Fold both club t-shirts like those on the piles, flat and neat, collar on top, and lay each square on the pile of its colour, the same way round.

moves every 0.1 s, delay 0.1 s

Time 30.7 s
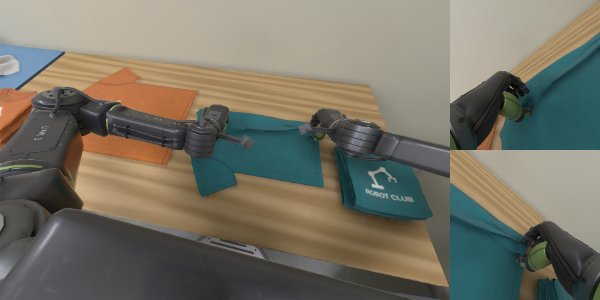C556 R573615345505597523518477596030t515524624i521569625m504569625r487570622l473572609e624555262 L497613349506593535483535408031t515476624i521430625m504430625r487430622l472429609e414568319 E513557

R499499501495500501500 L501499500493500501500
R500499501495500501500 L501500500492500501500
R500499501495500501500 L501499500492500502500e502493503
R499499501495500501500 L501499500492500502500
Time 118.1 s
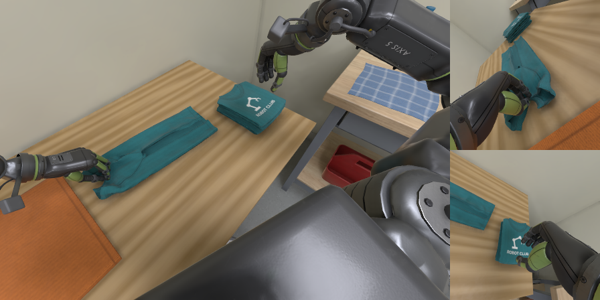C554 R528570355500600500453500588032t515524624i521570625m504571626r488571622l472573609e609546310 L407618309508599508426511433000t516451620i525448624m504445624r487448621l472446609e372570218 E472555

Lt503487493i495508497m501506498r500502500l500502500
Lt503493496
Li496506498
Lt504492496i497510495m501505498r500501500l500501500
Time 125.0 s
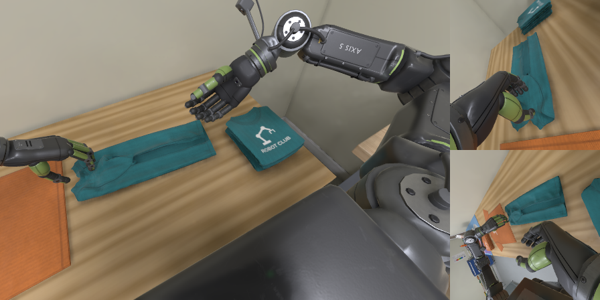C554 R482557322426493433466590528032t515524624i521570625m504571626r488571622l472573609e599550321 L402602305500600500426500433044t515483625i521424625m504424625r488423621l472422609e371562218 E472555

R475479510442516502500
R476484517439515499500
R478491522436514497500e487509509
R480499527434514495500e490508507
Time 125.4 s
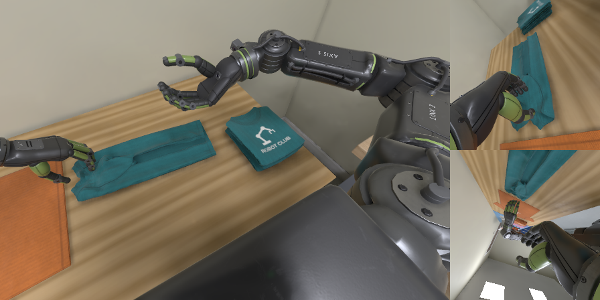C554 R470547330414452480465582455032t515524624i521570625m504571626r488571622l472573610e594553326 L402602305500600500426500433044t515483625i521424625m504424625r488423621l472422609e371562218 E472555

R481508529433512493500
R482517530432511493500
R483526528431510492500
R485533525432510492500
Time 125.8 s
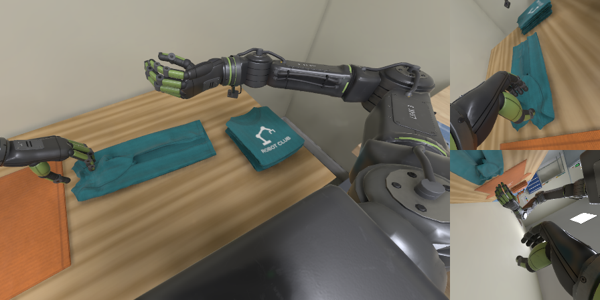C554 R461553345411474538458512410032t515524624i521570625m504571626r488571622l472573610e588558329 L402602305500600500426500433044t515483625i521424625m504424625r488423621l472422609e371562218 E472555

R487538521433510492500
R489541518436510492500
R491542514441511491500
R494540510448512489500
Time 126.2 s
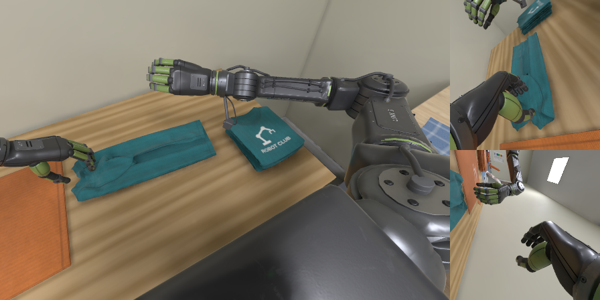C554 R456573354419533547443441443032t515524624i521570625m504571626r488571622l472573610e583564331 L402602305500600500426500433044t515483625i521424625m504424625r488423621l472422609e371562218 E472555

R499537506456513486500e492502504
R504532503465511483500e495500503
R508527498473508481500e495498503
R512518494482504480500e496495503
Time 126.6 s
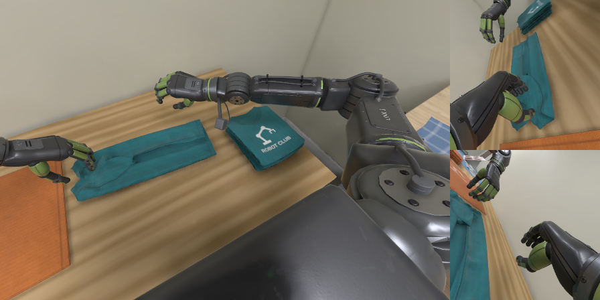C554 R456590356438574526422437495032t515524624i521570625m504571626r488571622l472573610e580565332 L402602305500600500426500433044t515483625i521424625m504424625r488423621l472422609e371562218 E472555

R515511491489500480500e496493503
R517505488493496480500e497491503
R519501486496493482500e500490502
R520499484497490483500e499491502
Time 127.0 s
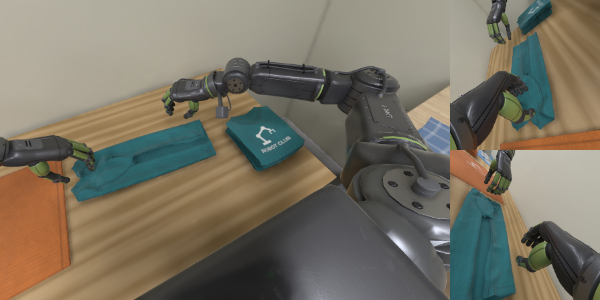C554 R464596352463592512407463501032t515524624i521570625m504571626r488571622l472573610e579563333 L402602305500600500426500433044t515483625i521424625m504424625r488423621l472422609e371562218 E472555

R520496484498489485500
R520494483498488486500
R520493483498488488500
R519492484498488490500
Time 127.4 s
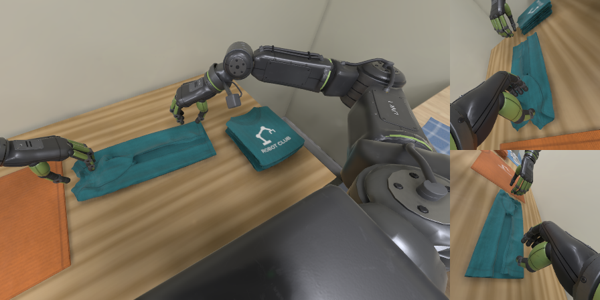C554 R473595344483598505402484486032t515524624i521570625m504571626r488571622l472573610e579559334 L402602305500600500426500433044t515483625i521424625m504424625r488423621l472422609e371562218 E472555

R518492485499488491500
R516491486499489492500
R514492487498491493500
R511493490498492495500
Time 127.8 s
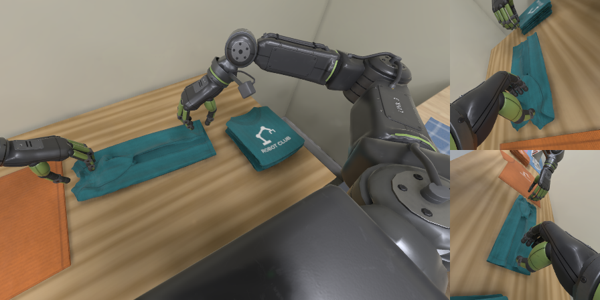C554 R481592338494600502405495469032t515524624i521570625m504571626r488571622l472573610e579556334 L402602305500600500426500433044t515483625i521424625m504424625r488423621l472422609e371562218 E472555

R509495492499493496500
R507496494500495497500
R505497495500497498500
hold
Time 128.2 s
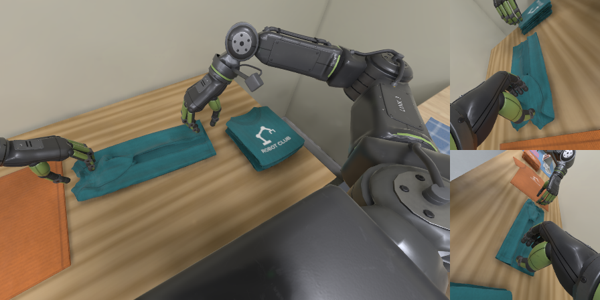C554 R485590335500600500408500461032t515524624i521570625m504571626r488571622l472573610e579555334 L402602305500600500426500433044t515483625i521424625m504424625r488423621l472422609e371562218 E472555

hold
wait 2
Rt500493500i500507500m500507500r500506500l500506500 L503499501t500501500i500499500m500499500r500499500l500499500
R501500499 L506499504500501500500
R501502499 L511499508500502500500l500499500
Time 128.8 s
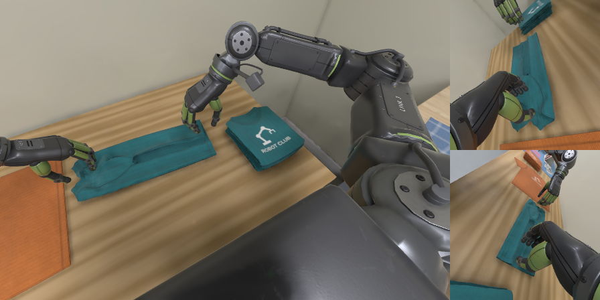C554 R485590335500600500408500460038t515521624i521574626m504574626r487574622l472576610e579554334 L403602305500600500426500433045t515483625i521423625m504424625r488423621l472421609e371562218 E472555

R501504499t500497500 L515499513500502500500
R500505499r500501500 L520499518500503500500
R500506499 L525499521500504500500
R500508498 L530499525501505500500
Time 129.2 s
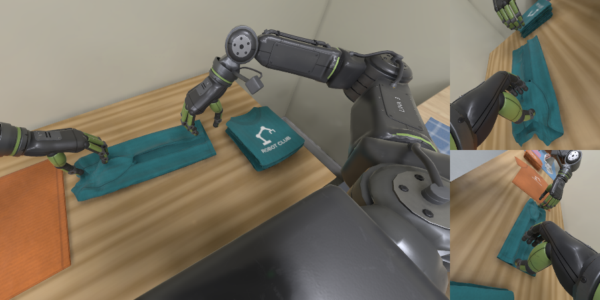C554 R485592335500600500408500460046t515517624i521577626m504577626r487577622l472579610e579555334 L410602312500600500423500436046t515483625i521423625m504423625r488422621l472421609e372563225 E472555

R501509498 L533499527501505500500
R501509498 L534499528500505500500
R500509498 L533499528500506500500e516499538
R500509498 L533498527501506500500
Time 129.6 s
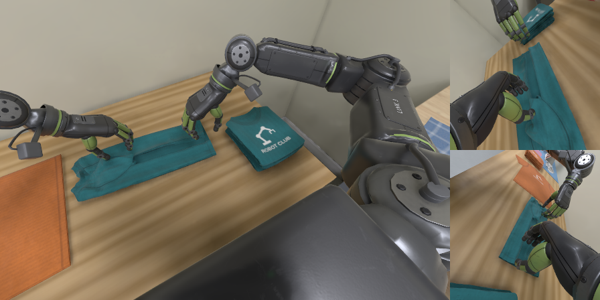C554 R485596334500600500408500460046t515516624i521577626m504577626r487578622l472579610e579557334 L423602324500600499418500443046t515483625i521423625m504423625r488422621l472421609e377565241 E472555

R500508498 L533499526501505500500
R500508498 L534499526500505500500
R500509498 L533500526500506500500
R500509498 L532500526501506500500
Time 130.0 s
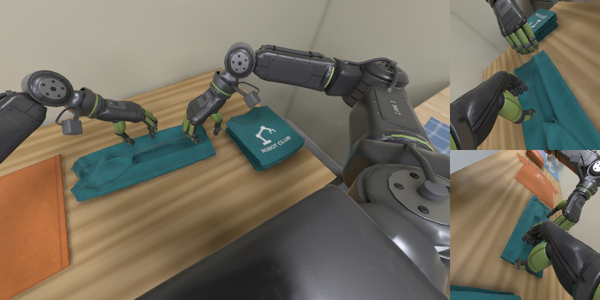C554 R485600334500600500408500460046t515516624i521577626m504577626r487578622l472579610e579558333 L438602336500600499414500450046t515483625i521423625m504423625r488422621l472421609e386564257 E472555

R500509498 L532500525501505500500
R499509497 L532499525501505500500
R499509497 L532500524501505500500e533494529
R499508498 L532502523501504500500
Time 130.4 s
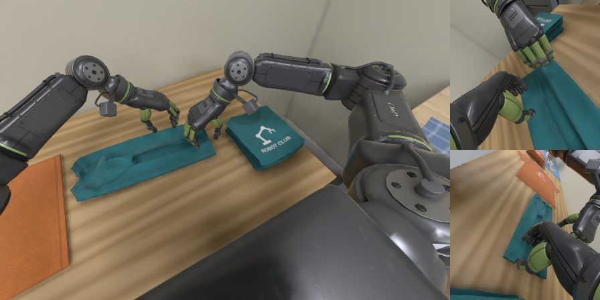C554 R484605333500600500408500461046t515516624i521577626m504577626r487578622l472579610e579560333 L452602348500600500410500457046t515483625i521423625m504423625r488422621l472421609e399564270 E472555

R499508498 L531505523501503500500
R499508498 L528509521
R499507498 L524512517e531498517
R499505498 L520513513e525495512
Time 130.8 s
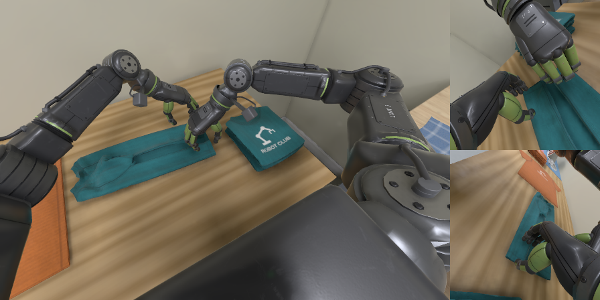C554 R484609333500600500408500461046t515516624i521577626m504577626r487578622l472579610e579562333 L464606358500600500408500461046t515483625i521423625m504423625r488422621l472421609e414563280 E472555

R500504498 L515510510e520493509
R500502498 L510507506500500499500e517496508
R500501498 L506504503e511498504
hold
